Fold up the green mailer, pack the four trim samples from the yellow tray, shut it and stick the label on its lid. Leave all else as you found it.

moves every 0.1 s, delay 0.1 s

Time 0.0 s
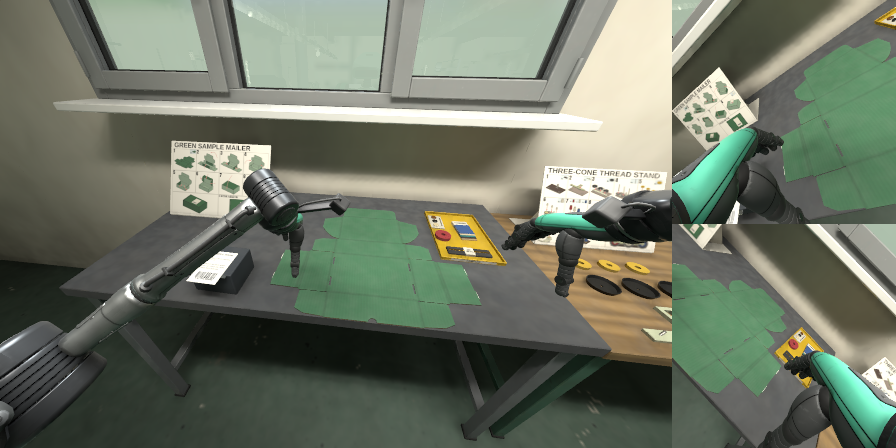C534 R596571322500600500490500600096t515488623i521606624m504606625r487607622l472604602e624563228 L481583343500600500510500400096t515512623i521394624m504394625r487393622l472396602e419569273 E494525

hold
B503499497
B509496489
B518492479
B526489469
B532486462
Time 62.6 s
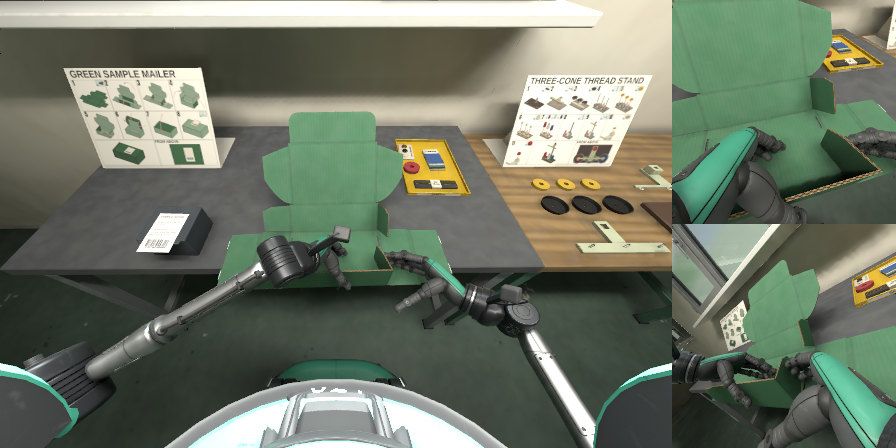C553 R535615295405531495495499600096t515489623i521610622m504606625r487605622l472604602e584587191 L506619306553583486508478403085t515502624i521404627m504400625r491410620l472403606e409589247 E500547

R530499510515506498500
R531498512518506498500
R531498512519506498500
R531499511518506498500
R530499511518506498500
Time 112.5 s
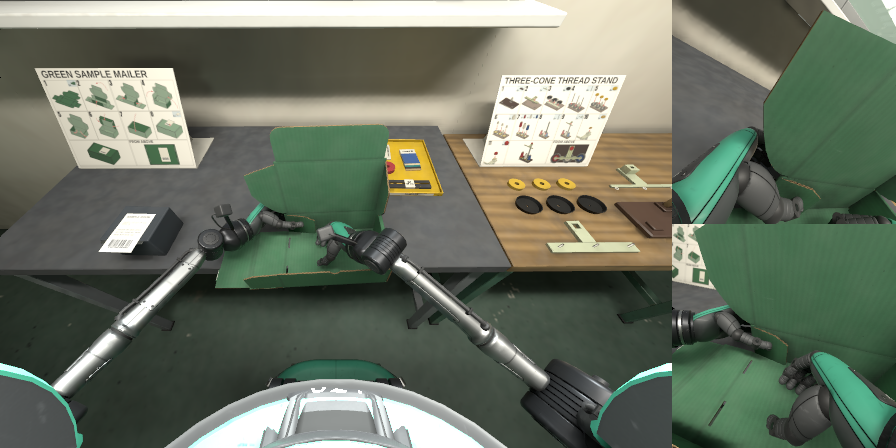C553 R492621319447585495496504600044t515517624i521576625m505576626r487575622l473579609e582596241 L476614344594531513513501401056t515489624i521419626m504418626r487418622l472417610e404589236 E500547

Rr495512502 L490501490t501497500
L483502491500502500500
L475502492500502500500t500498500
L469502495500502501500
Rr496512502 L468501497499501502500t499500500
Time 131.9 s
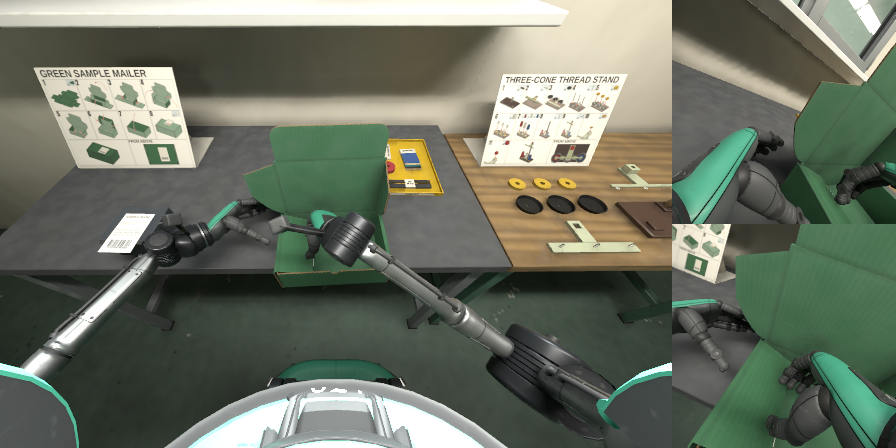C553 R486611318465594500500500600045t516517624i521576625m504577625r487577621l473579609e573594253 L459610334592539504500511401096t515511623i521397625m504395625r487395622l472399604e395582228 E500547

R497508499500502500500t499501500 L516519494496498503500t500497500i500501500m500501500
R497508499 L515515495496498501500t500501500i500499500m500503500
R498505500m500499500 L509508497
Lt500502500
hold
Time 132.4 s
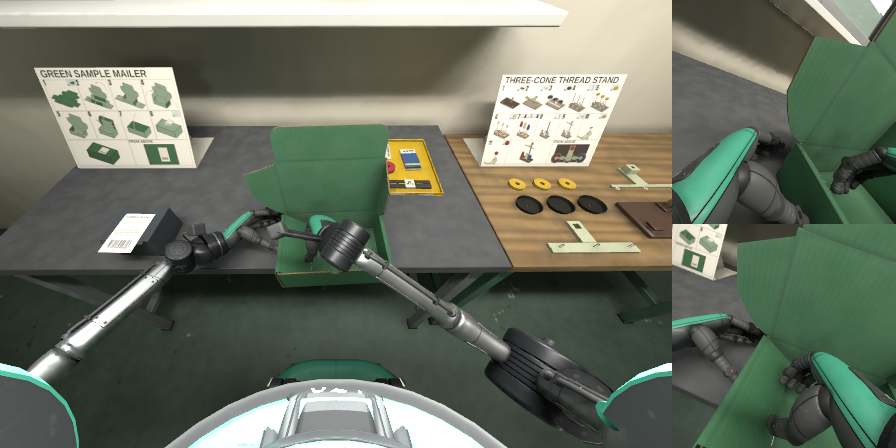C553 R485614317466594500501500600044t515517624i521576625m504576625r487577621l473579609e572595251 L465617332591542505502507400094t514507624i521399625m504398625r487398622l473401605e394581228 E500547

Rt500500501
Ri500501500
R498503500500501500500
R494508499500502500500 Lt501501500
R490513498500503499500
R487514498500503499500 L502500500t501502499
R485513498t501500499e488502501 L503500499
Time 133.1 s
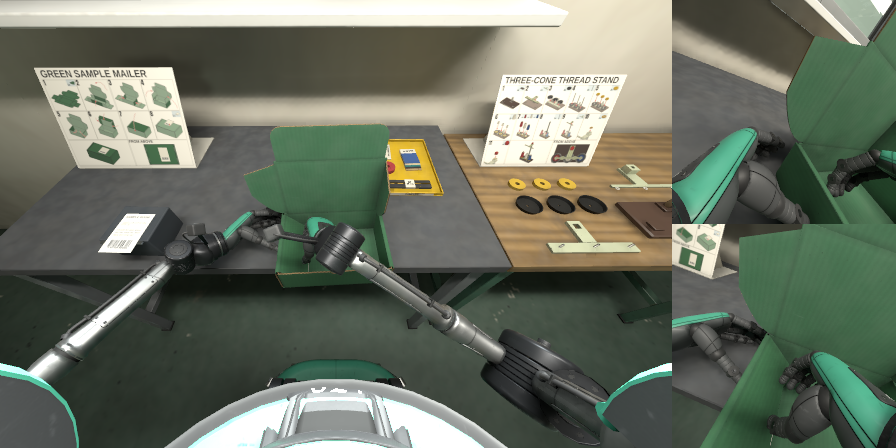C553 R483616317466594501504500600044t514518625i521577625m504576625r487577621l473579609e570596251 L465617332591542504502507400093t514507625i521399625m504398625r487398622l473400605e394581228 E500547

R484511499500502500500e488501502 L504500499t502502499
R485507499t502499499 L505500499t502501500
R488503500 L505500500
R488503498500500501500t505500500 L506501499499500500500
R488503499t507500501 L507502498t505498501
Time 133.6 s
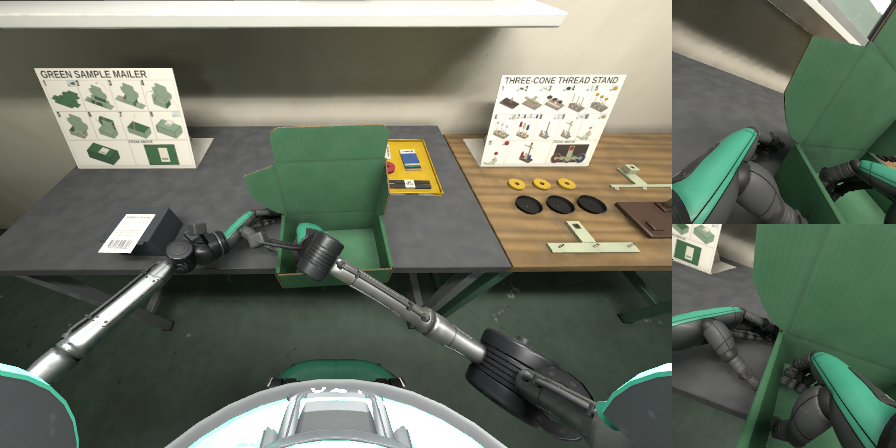C553 R477621317467594502507500600044t510517623i519575625m504576625r487577621l473579609e564597252 L466617332590543504501507400096t512511623i521399625m504398625r487398622l472400605e394581230 E500547

R487503498t509501501 L508502498t507497502
R486503498t511501502 L509502498t509496502
R484503498t513502501i503503501 L510503498t510495502
R485503498t514502501 L511503498t512494503
R488504499t515502501i504503501 Lt513493503
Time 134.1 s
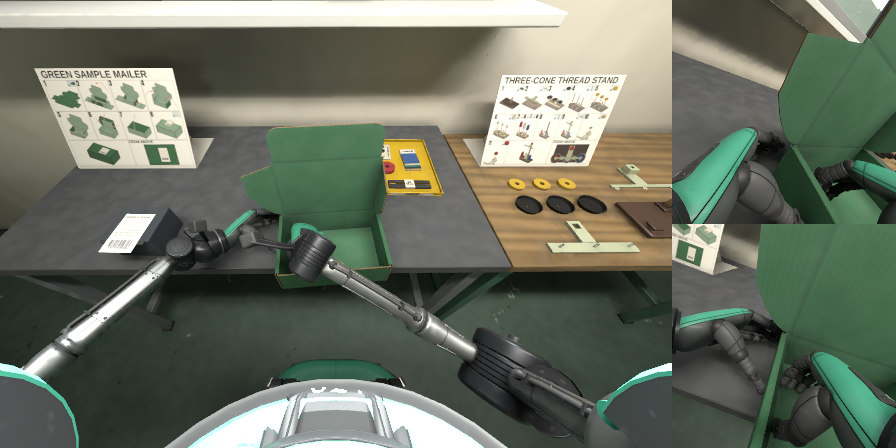C553 R474621317467594502507500600044t509517624i519575625m504576625r487577621l473579609e562597252 L466617332590543502499506400096t509511623i521399625m504398625r487398622l472400605e393580230 E500547

R493505500t514502501i504502501 L506501499t512493502
R494507499 L504502498t513491503
R494510499t515502500 L503502498t515491503
R495510499t515502500i504502500 L502502499t515491503
R498507499i503501500 L502501499t515491502
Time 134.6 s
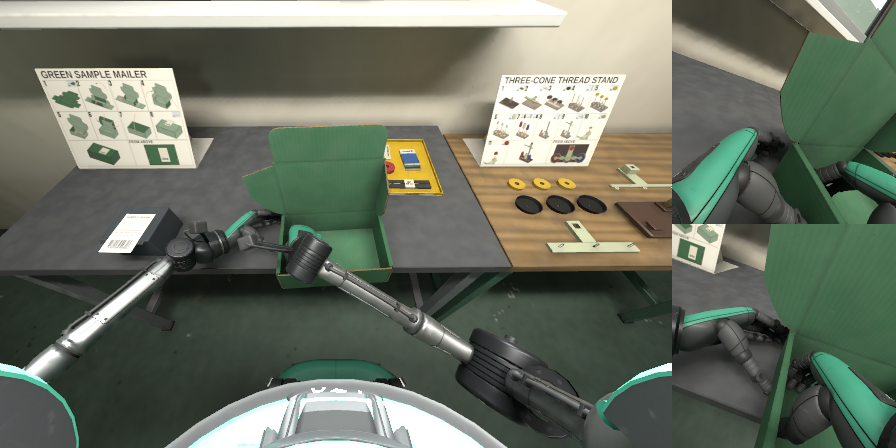C553 R473623317467594502507500600044t513518625i521577626m504576625r487577621l473579609e561597252 L466617332590543502499506400096t512510623i521399625m504398625r487398622l472400605e393581230 E500547

R500506498t514502500 L502501500t515491502
Rr499500501
Rt513501499i501500500 Lt514492502
Rt512501499r498500502
hold
Ri500499499
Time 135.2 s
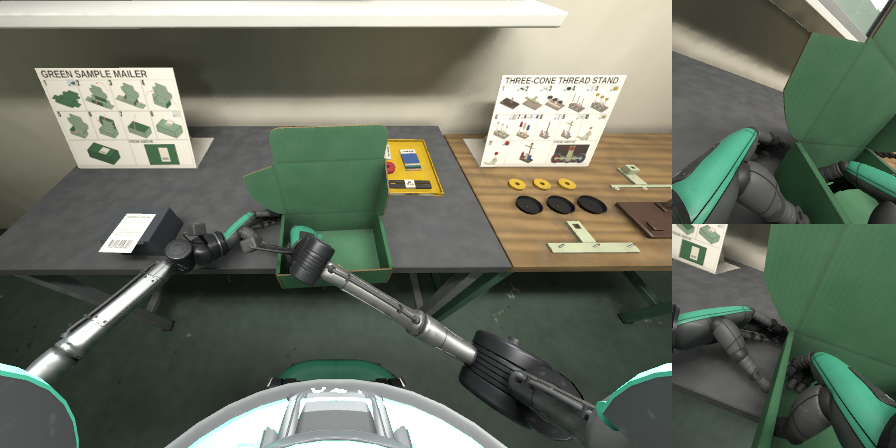C553 R473623317467594503506499600044t516518624i523578626m504576625r489576621l473579609e562597252 L465618331590543502499506400094t515508624i521399625m504398625r487398622l472400605e394581229 E500547

R499503498r497501502 L502499500
R500501498t511501500i499499500 L500499499
R501498498 L497499499
R503497498498500502500i499499500 L495498500t506495500i500502500m500502500r500501500l500502501
R507496498t509499500i499499500r498502501 L492496511499497498500t497495499i500508500m500508500r500507500l500507503
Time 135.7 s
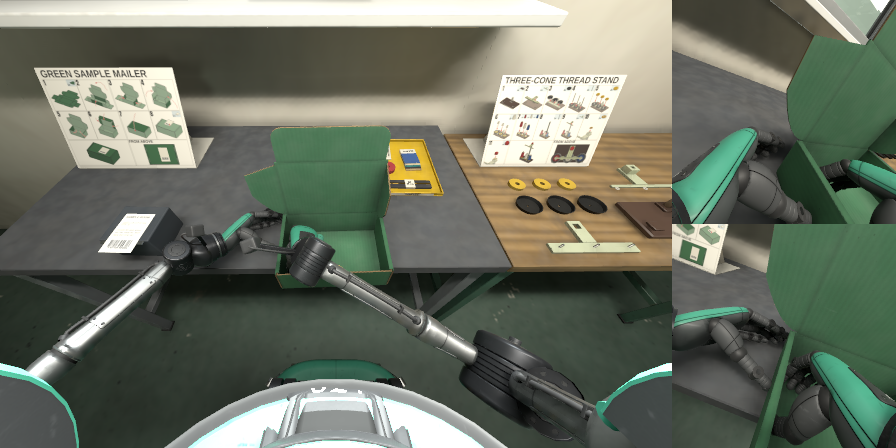C553 R474622317467594503506499600043t519519624i522577626m504576625r487575622l473579609e563597251 L464618331590543503500506400090t521504626i521399626m504398625r487398622l472400605e394581227 E500547

R512496500499499503500t504498500i499498500 L488495523499496497500t494492499i500512500m500512500r500511500l500511504
R516496501499499503500t497498500i499499500r501501499 L484495531500496496500t494492499i500511500m500512500r500511500l500512503
R518497502498499503500t491499500r502499499e520497498 L483495532500496495500t497490500i500510500m500512500r500511500l500512501
R522496502497497506500t490500500i500501500e527496497 L482492533498497493500t499489500i500511500m500512500r500511500l499507499
R526496503496495510500t493500500e535494493 L481487534497497491500t499489500i500511500m500511500r500511500
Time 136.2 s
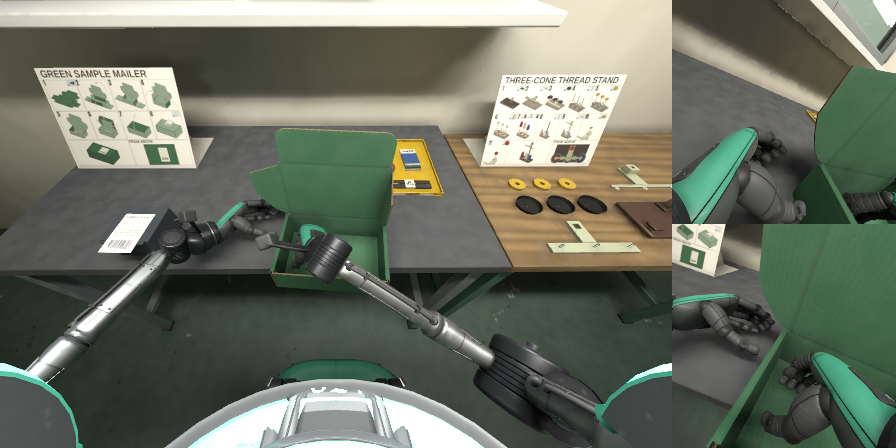C553 R479621316463593501504501600044t522517624i521576625m504576625r487577622l473579609e569597250 L459616341592538507505505400065t516493625i521414626m504413625r487412622l473417611e397584233 E500547

R529497503496494512500e539492489 L485478531497498489500t500498500i500501500m500501500r500506500l499499499
R528496503496495512500e537490490 L492468525499499489500t501487498i500506499m500504499r500505500l500501500
R520501501497497508500 L498464514501501490500t500499500i500503500m500503500
R509506500 L503464503501502492500t500494499i500505499m500503500
R501510500500500501500 L505470496500502494500t499503500i500500501m500501500
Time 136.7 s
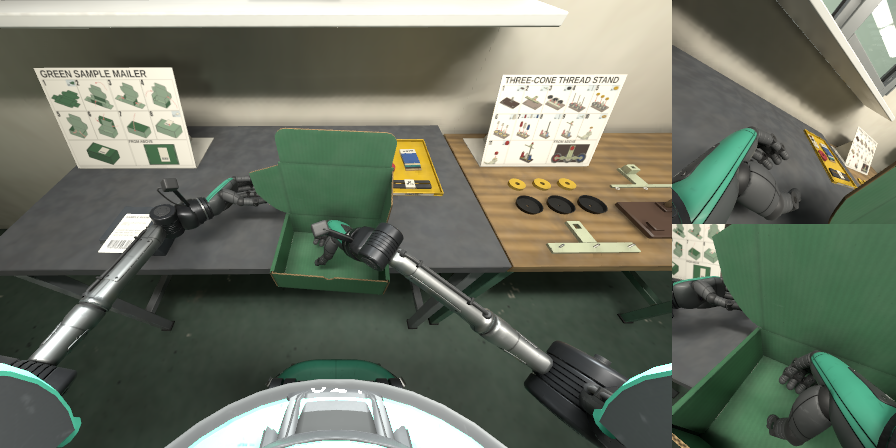C553 R491619317448585492496507600044t515517624i521576625m504576625r487577622l473579609e585593246 L453603355597521507507501400040t516479624i521425625m504423625r487423622l473422609e400584244 E500547

R499510500 L504477494500502495500i500499500
R500508499 L503488495i500499500
Rr499502500 L501495498
L500499501
R499506499r498502501 Le498498501
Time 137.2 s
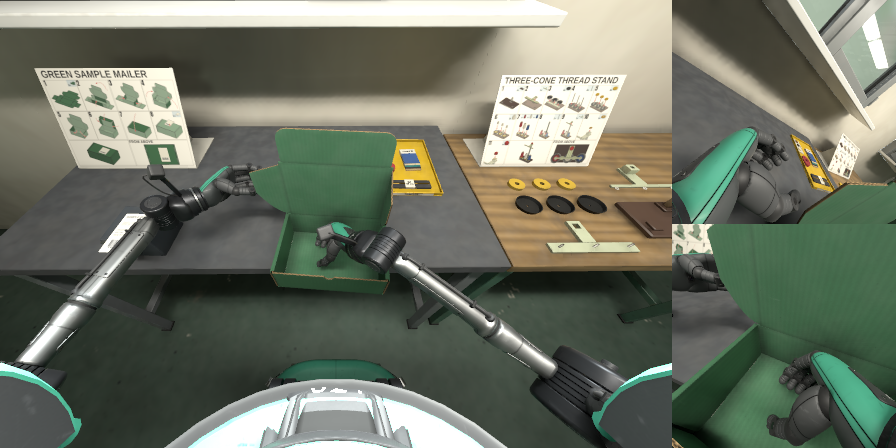C553 R492621318447585493496505600044t515517624i521576625m504576625r489576621l473579609e586593245 L455593353599514505505501400042t515482624i521425625m504425625r487424622l473422609e398583243 E500547

hold
Rr498503502 L500500500
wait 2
Rr498504502
Rr497504502 L500500500
L500499500
Rr497505502
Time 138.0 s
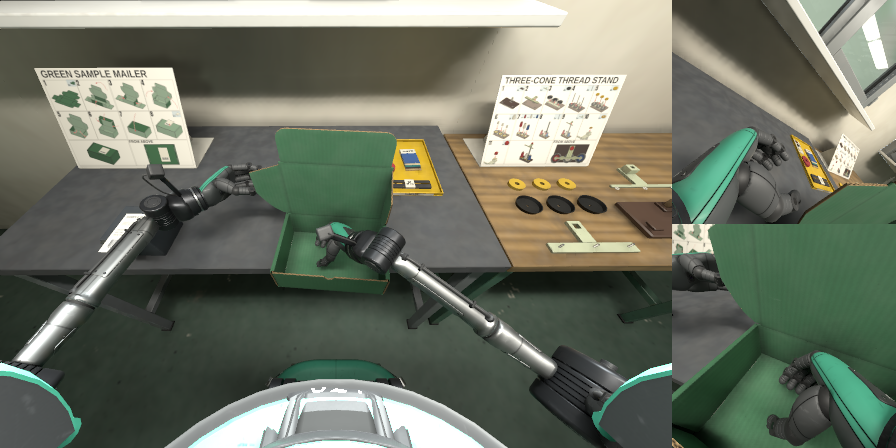C553 R492621318448585493496505600044t515517624i521576625m504576625r488575621l473579609e585593245 L455593353599514505505501400042t515482624i521425625m504424625r487424622l473422609e398582243 E500547

hold
Rr498505503
hold
R500508499r498506502
R500510499
R500511499 L502501498500503500500
R500511499r497507502 L507501493501509500500
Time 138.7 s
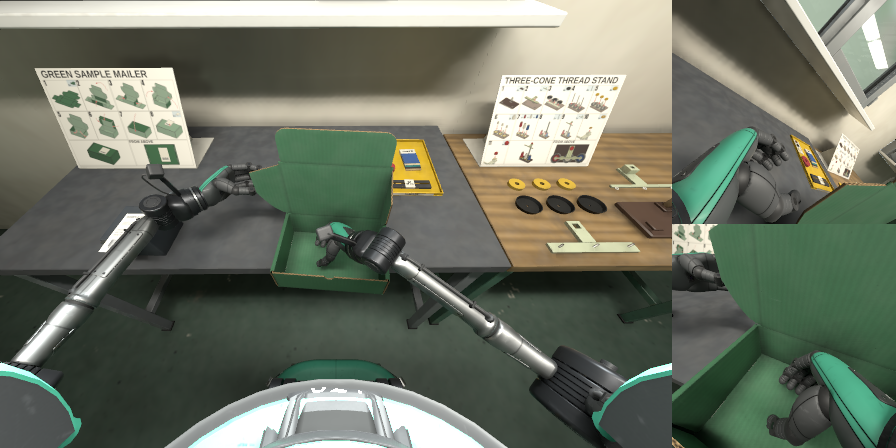C553 R492621318448585494496504600044t515517624i521576625m504576625r488575621l473579609e585593245 L455592353599514504504501400042t515482624i521425625m504424625r487424622l473422609e398582244 E500547

Rr497508502 L510501487501512499500
L510501482500509500500
Rr497509502 L509501478500505500500
L510500476
Rr496510502 L513500478t501502501
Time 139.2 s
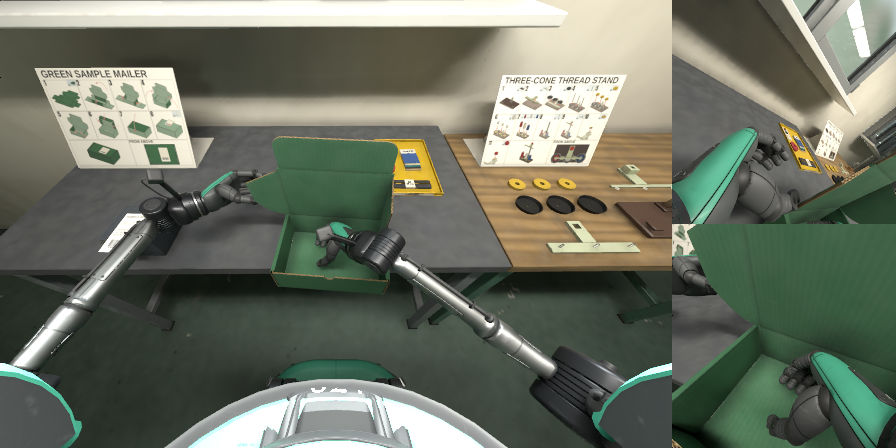C553 R492621318448585494496504600044t515517624i521576625m504576625r488575621l473579609e586593245 L460593343599514491491502400040t514480624i521425625m504424625r487424622l473422609e397582240 E500547

Rr496511502 L517500482
L522501485e497499490
Rr496511503 L526501488t502505501
L528500492t501500500i500504500m500504500r500504500l500504500
Rr496512503 L528500495t501495499i500503500m500501500
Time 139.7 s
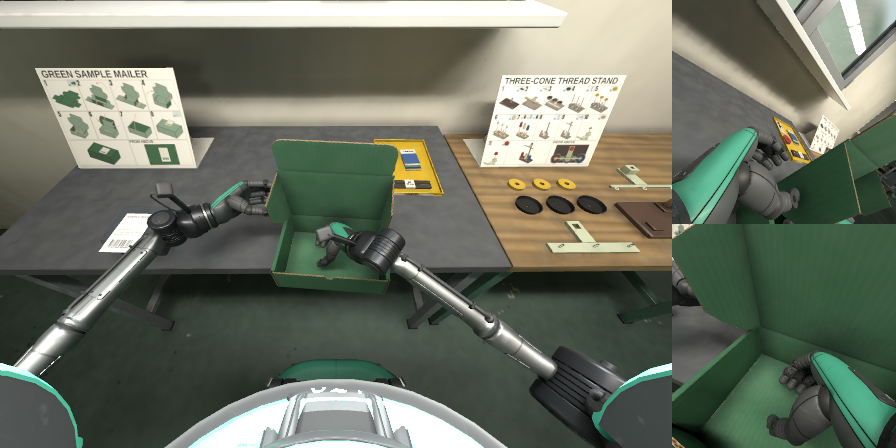C553 R492621318448585494496504600044t515517624i521576625m504576625r488575621l473579609e586593245 L468593336599514491491503400040t514479624i521425625m504425625r487424622l473422609e396582235 E500547

L525501498t501485497i500507499m500503500r500505500l500505500
L518501501499498500500t502474492i500512497m500506498r500504500l500504500
Rr496512502 L512501503499496500500t503469489i499516496m500509498r500504500
L509500502500496500500t502479493m500506499
Rr496513502 L510500501500496500500t502486495i499515496m500507499r500504500l500504500
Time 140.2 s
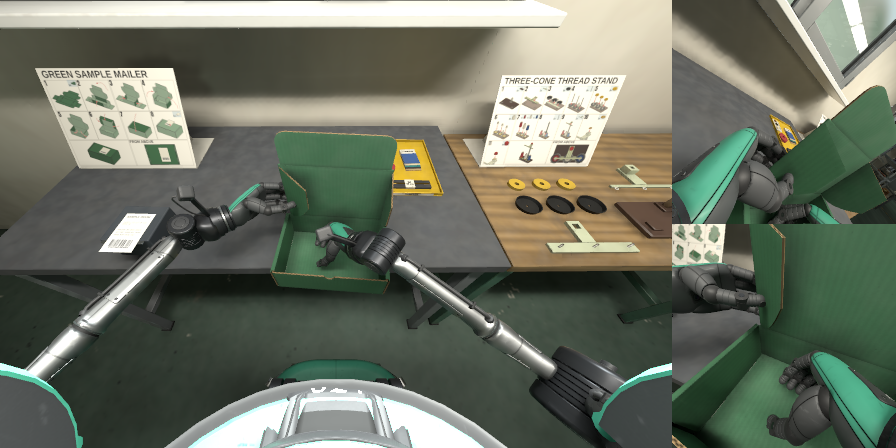C553 R492621318448585494496504600044t515517624i521576625m504576625r487576621l473579609e586593245 L477593335599514494494502400008t516457619i521435624m504433623r487431622l473429609e397584236 E500547

L509501503500496500500t501490496i500516495m500508498r500505500l500505500
L509501505500497500500t502489496i500516495r500506500l500506500
Rr497513502 L509501505500497500500t502488495
L509501504m500505499r500506498l500503500
L508501502500499500500t502489496i500514496
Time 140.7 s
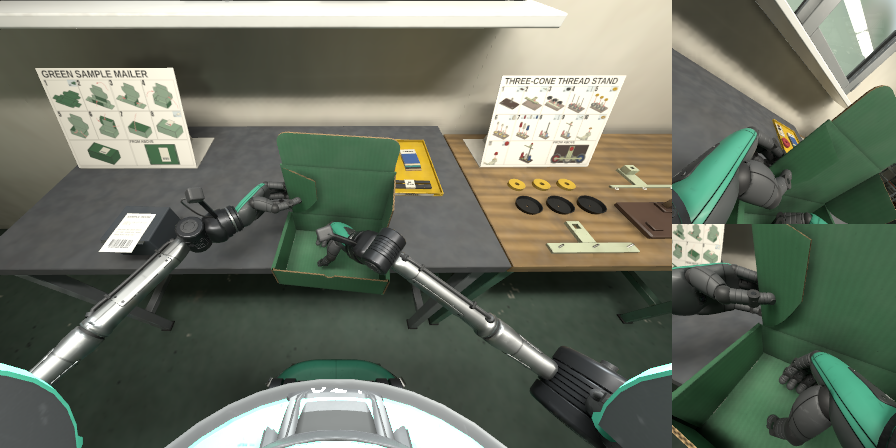C553 R492621318448586495496504600044t515517624i521576625m504576625r487578621l473579609e586593245 L480593337599514501501502400001t516455619i520440623m504438623r487436622l473435609e398584235 E500547

Rr498512503 Lt501493498i500512496m500504499
Rr498511503 Lt501495499i500508498m500503499r501503499
L506501499t501498500i500506498m500502499
Lt500501501i500504499m500501500
Rr498511502 Lt500502502i500506499r500502499
Rr499510502
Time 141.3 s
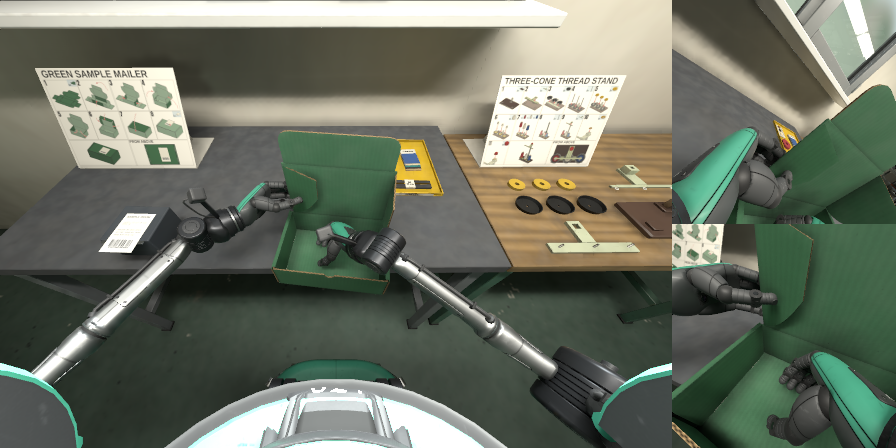C553 R493621319449586495497504600044t515517624i521576625m504576625r487578622l473579609e586593245 L480593337599514502501503400003t516456620i521440624m504438623r488438622l473436610e399584236 E500547

Lr499500500
Lt501500501i500501500r500499500
hold
L503501498t501500500l500501500
Rr498509502 L502501497499501500500t500500499i500500499m500499500r500501500l500499500
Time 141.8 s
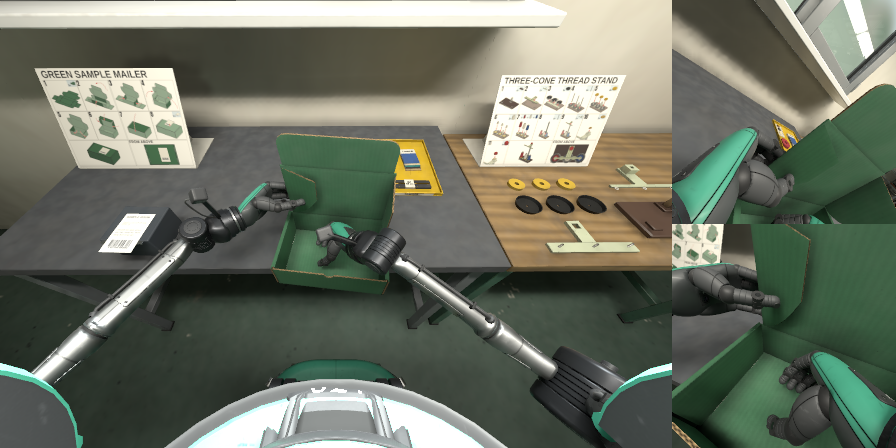C553 R492621319448586495497504600044t515517624i521576625m504576625r488578622l473579609e585593245 L481593337599514501501503400006t515460623i521441624m504439624r487437621l473436610e398584236 E500547

L502501500499502500500t500501499i500499500r500499500l500499500
L502501505t500501500i500499500m500498500r500499500l500498500
L502501509500502500500t500502500i500498500m500498500r500498500l500498500
Rr497508502 L501501510500502500500t500507500i500495500m500494500r500495500l500494500
L499501509t500517501i500487500m500488501r500490500l500490500
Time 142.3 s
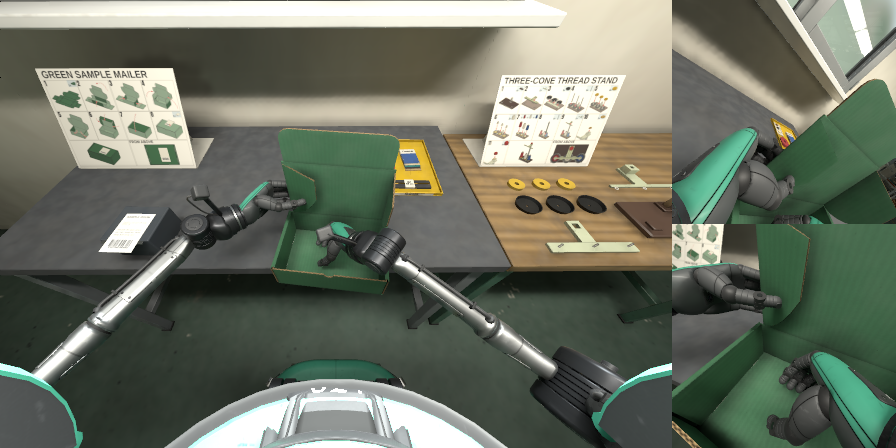C553 R492621319448586495497504600044t515517624i521576625m504576625r488578622l473579609e585593245 L482593338599514499498503400011t515463622i521438624m504436624r487435621l473432610e399585238 E500547

L496501508499501500500t500522501i500486501m500488501r500490500l500490500
Rr498507502 L495500506499502500500t500521501i500491501m500493501r500493500
L493500504t500516501
L487500503500502500500
L480501503500502500500t501504500r500499500
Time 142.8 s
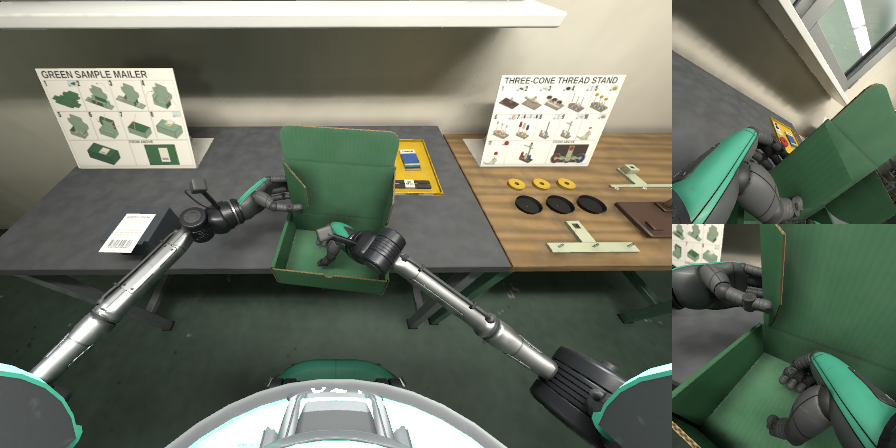C553 R492621319448585495496504600044t515517624i521576625m504576625r488578622l473579609e585593245 L480593340599514496495502400052t515491624i521424625m504424625r487424621l473422610e400585240 E500547

Rr498506503 L476501504500503500500t501499500
L475501505500503500500t500495500
L474501504501502500500t500491500e495496500
L474500501502499500500t500492500e494496495
Rr497507502 L474500500502497500500t500494500e494497491
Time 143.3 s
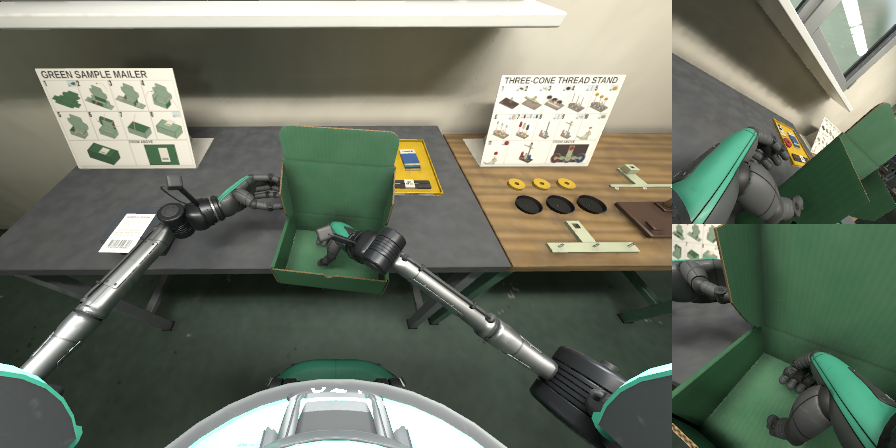C553 R492621319448585495496504600044t515517624i521576625m504576625r488577622l473579609e585593245 L468593341599514492492503400048t515487624i521424625m504424625r487423621l473422610e398584240 E500547

R497511497496499501500 L475500498502497500500t500501500i500496500m500496500r500496500l500496500e495497490
R497505497 L470497491501499506500t500508500i500490500m500491500r500491500l500490500
R496499498r498506501 L465494482500502513500t500510500i500489500m500489500r500489500l500492500
R490498501498504498500 L462490476499503518500
R483499506500509494500 L462490474499504519500l500497499
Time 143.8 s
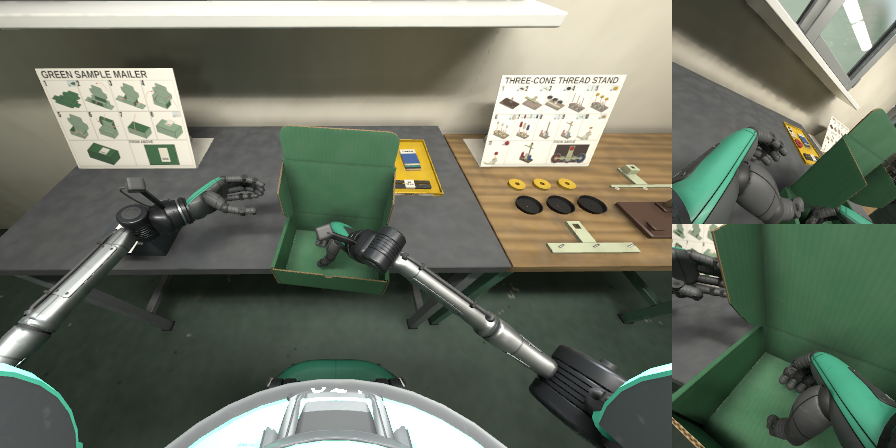C553 R491621318449586494498506600044t515517624i521577625m504576625r486582623l473579609e584593245 L451591335596529494492504400064t515493624i521413626m504413625r487412622l473412610e388574231 E500547

R479500508501513491500r500501500 L464490474499504519500
R478500509502513490500r501498500 L467491475499505518500
R479500509502513489500r502495499 L474492479502507517500
R479499509503513490500r502495499 L481494483505509516500
R477500505502508493500r501496499 L485496485507510516500
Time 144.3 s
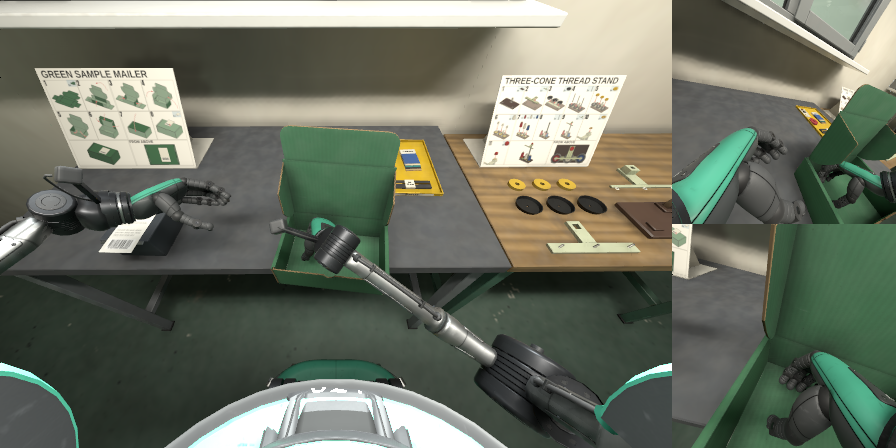C553 R482621322463593505518502598044t515517624i521577625m504576625r487580623l473579609e568597249 L436588324583554488484502401067t515494624i521412625m504412625r487411621l473409609e378558224 E500547

R475500501501501497500e476499510 L486496486507510515500
R474500498500497499500e482498509 L487496486507510515500e497490493
R474499497500496500500e483497508 L487496486507510515500
R474499497500496500500 L488496486507510515500
R474500497500496500500 L487496486507509515500
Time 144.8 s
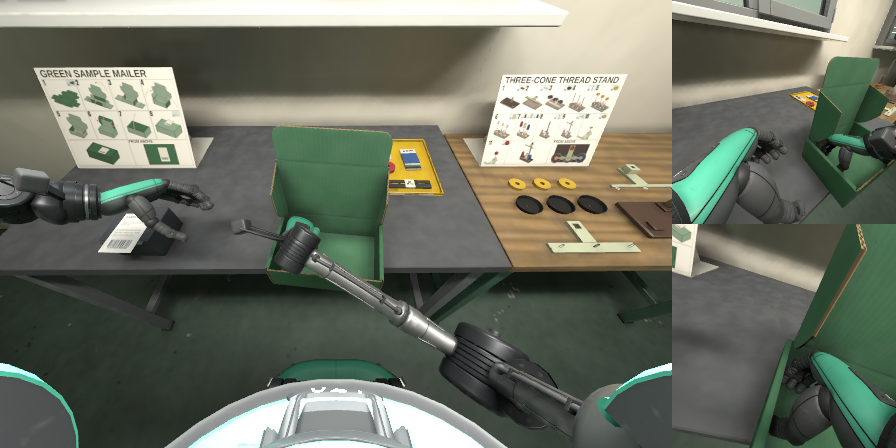C553 R470621323467594506519500598044t515517624i521577625m504576625r487577622l473579609e555596254 L428587317563576484467508406067t515494624i521412625m504412625r487411621l473409609e376553220 E500547

R473500497500496500500 L487497486507509515500
R474500497500497500500e485494510 L487497486507510515500
R476500498501497501500e490491516 L488497486507510515500
R479500499501497501500e494490518 L488496486507510515500
R486500499e496493512 L488497486507510515500
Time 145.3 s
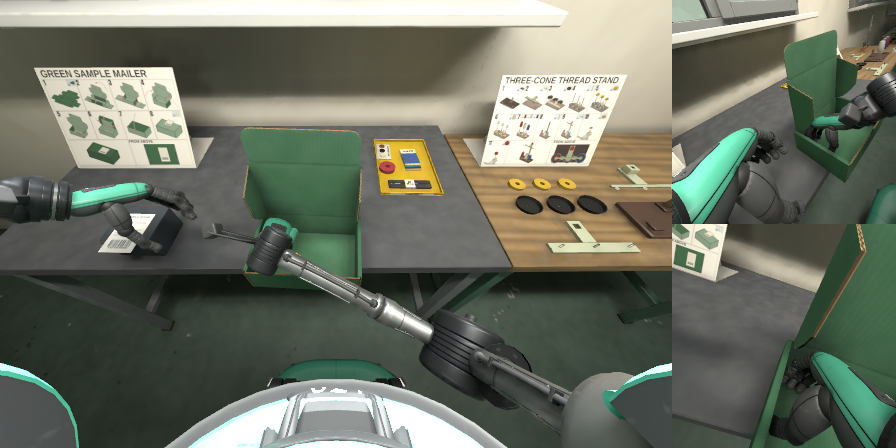C553 R456621321466594505513500599044t515517624i521577625m504576625r487577622l473579609e547592260 L420586310536592488448509415067t515494624i521412625m504412625r487411621l473409609e378554214 E500547

Ri500499500 L488497485506510515500
L488497485506509515500
L488497485507509515500
L490498487507509514500
L491498489505508512500
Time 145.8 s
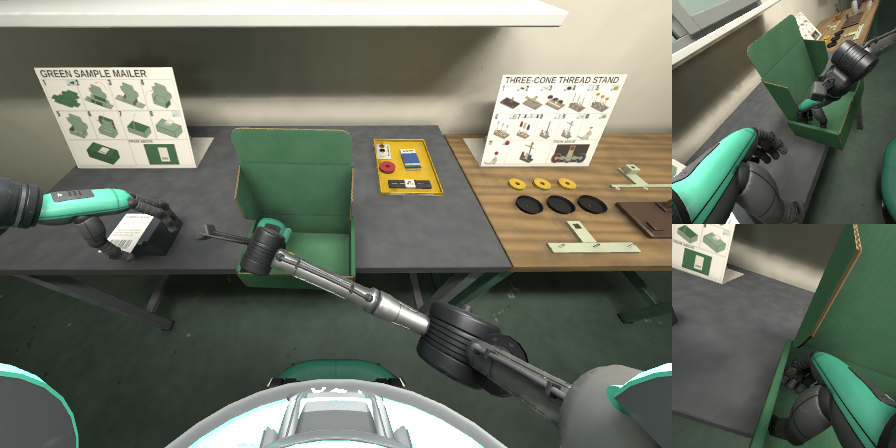C553 R455621321466594504512500599044t515517624i521576625m504576625r487577622l473579609e546592262 L414585303512599495435505424067t515494624i521412625m504412625r487411621l473409609e379556209 E500547

L493499491504506509500
L494499493503504506500
L497500496501503504500
Ri500501500
hold
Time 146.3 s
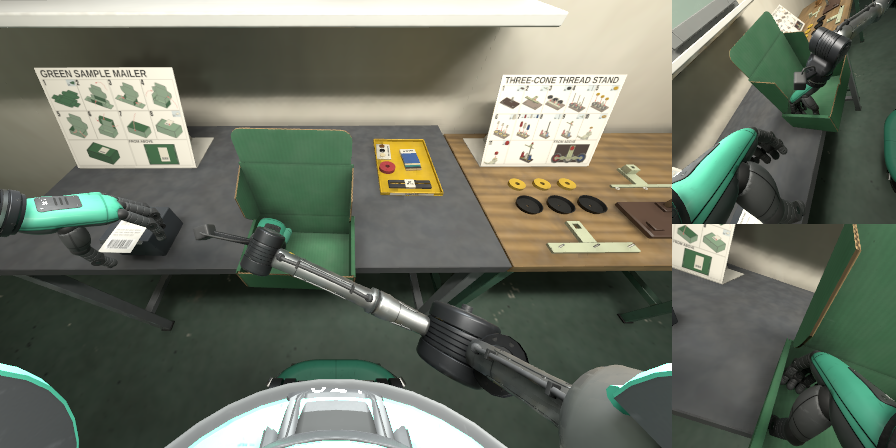C553 R455621321466594504512500599044t515517624i521576625m504576625r487577622l473579609e547592262 L410584300500600500429500430067t515494624i521412625m504412625r487411621l473409609e381558205 E500547

hold
hold
hold
R500499499 L501499499
hold
R500500499
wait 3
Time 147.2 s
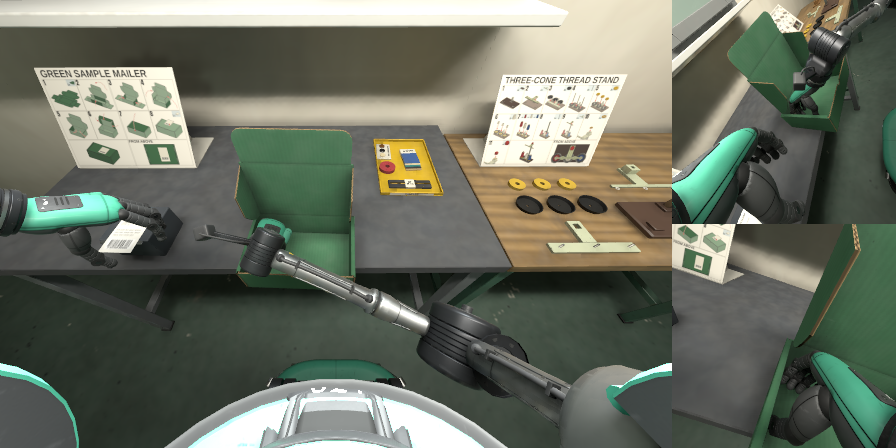C553 R455621321466594504512500599044t515517624i521577625m504576625r487577622l473579609e547592262 L411584300500600500429500430067t515494624i521412625m504412625r487411621l473409609e381558205 E500547

R515498498503497501500
R530497497506494503500
R539497499507494503500
R538499502505496503500
R536501505e538498495
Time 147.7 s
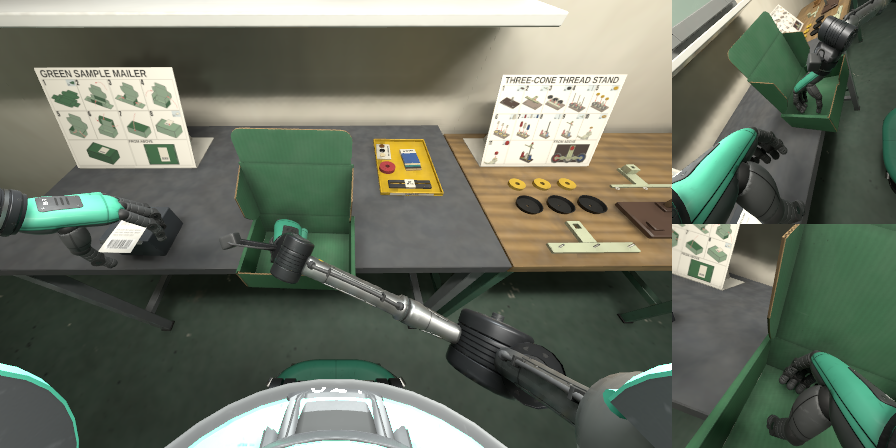C553 R467620321462592510505492600044t515517624i521577625m504576625r487577622l473579609e562594258 L410584300500600500429500430067t515494624i521412625m504412625r487411621l473409609e381558206 E500547

R534503508e533496498
R522501519
R510501529
R502500536m500501500
R501500536
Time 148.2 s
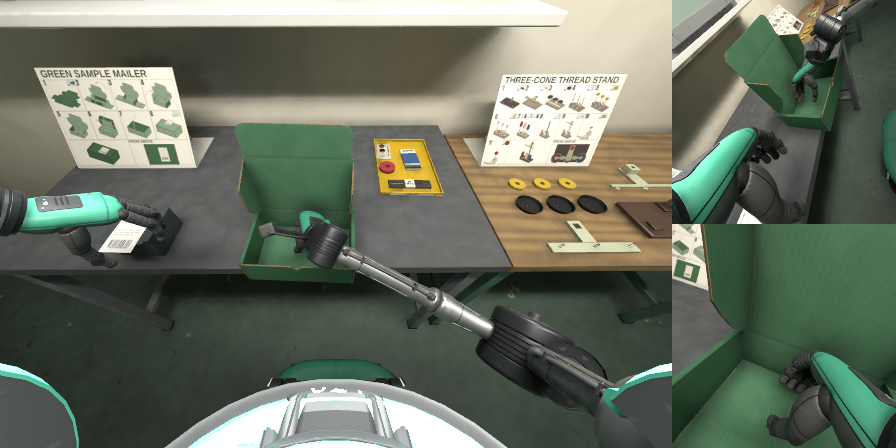C553 R477621329462592510505492600044t515517624i521577625m504576625r487577622l473579609e570592259 L410584300500600500429500430067t515494624i521412625m504412625r487411621l473409609e381558206 E500547

R502500536
R502500536e492489518
R502500536e492488519
R502500536
R501500535
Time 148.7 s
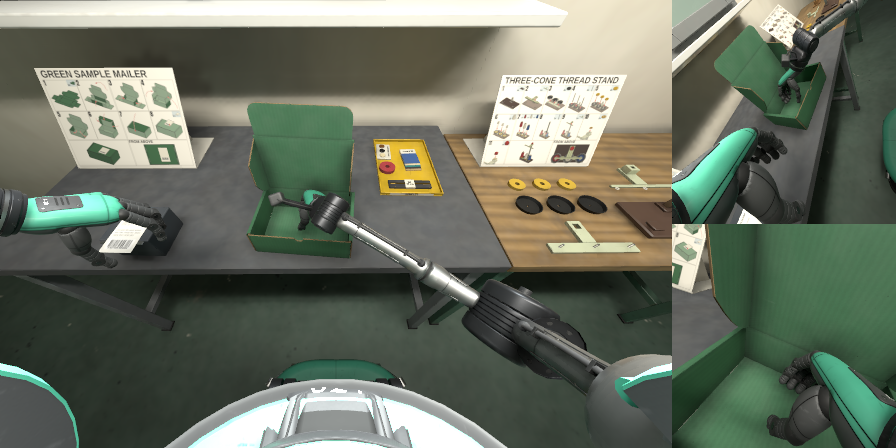C553 R478621349462592509505492600044t515517624i521577625m504576625r487577622l473579609e565586270 L411584300500600500429500430067t515494624i521412625m504412625r487411621l473409609e381558206 E500547

R501500533
R501500527
R501498520
R498493503500500500500
R495486486499500499500
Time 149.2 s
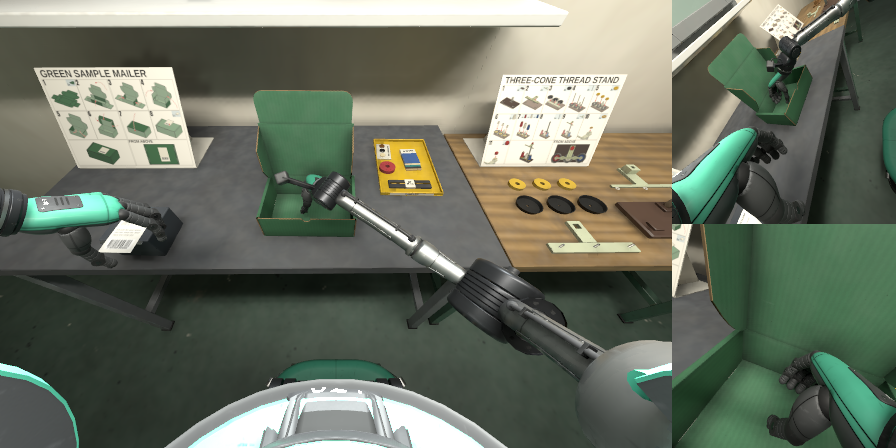C553 R478621361462592509505492600045t515517624i521577625m504576625r487577622l473579609e560583275 L411584300500600500429500430067t515494624i521412625m504412625r487411621l473409609e381558205 E500547

R492475474498500498500
R491465470497500497500e502497503
R493455472498500495500
R499450476499500494500
R514456477499500493500
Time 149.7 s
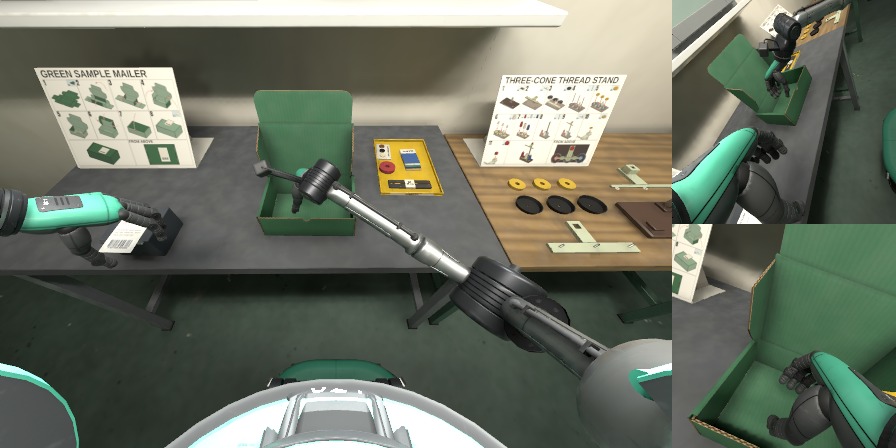C553 R475605349466594507505494600045t515517624i521577625m504577625r487577622l473579609e561582275 L411584300500600500429500430067t515494624i521412625m504412625r487411621l473409609e381558206 E500547

R527469475499500493500
R523484482499500494500
R511493492
R501499499499500499500
hold
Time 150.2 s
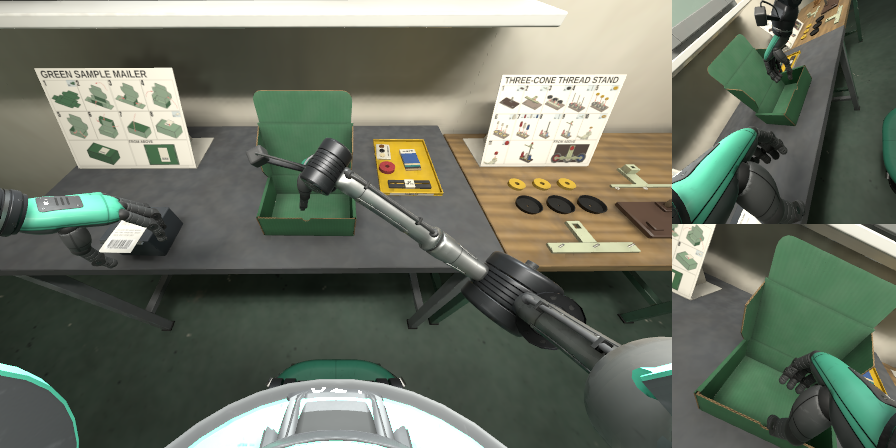C553 R483594341474596506505495600045t515517624i521577625m504577625r487577622l473579609e566580276 L410584300500600500429500430067t515494624i521412625m504412625r487411621l473409609e381558206 E500547

R500500500
R511497493500500499500
R529494483500500496500e525500494
R546493480500499494500t500494500i500506500m500506500r500506500l500506500e539499490
R555496487500496495500t500489500i500511500m500511500r500511500l500511499e547496486
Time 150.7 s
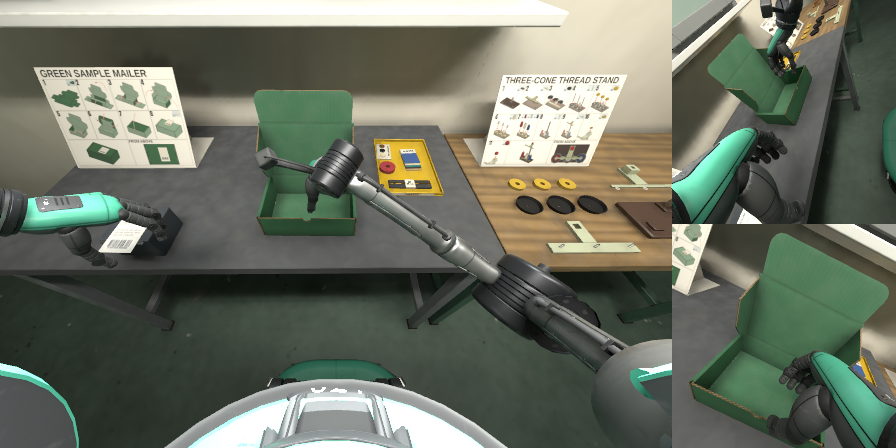C553 R490593337477597506505495600045t515517624i521577625m504577625r487577622l473579609e570580275 L411584300500600500429500430067t515494624i521412625m504412625r487411621l473409609e381557205 E500547

R558499497500493496500l500510499e550493481
R558501503499491496500e551489479
R558502504499490496500e549485477
R558502504500490497500t500499500e548483475
R559501505500491497500l500499501e545479473
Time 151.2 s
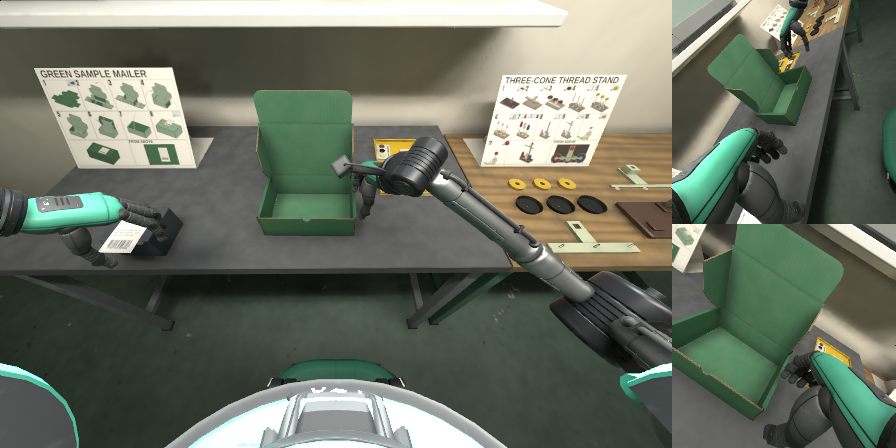C553 R519593336483599504491495599066t515506624i521587625m504587625r487588622l472590609e594576266 L411584300500600500429500430067t515494624i521412625m504412625r487411621l473409609e381558205 E500547

R559501505500491497500e541476473
R558501505500491497500l500500501
R558502505500491497500
R558502505500491497500
R558502505500491497500
